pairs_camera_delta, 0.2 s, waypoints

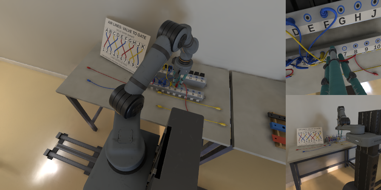R 231 -77 942, -1 58 82, 98 -16 12, 29. Base. Camera 798, 0 -57 -82

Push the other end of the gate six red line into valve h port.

position x=+0 y=-20 z=-28 rotation rx=+0.1 ry=+0.0 rz=+0.0 grip=+1
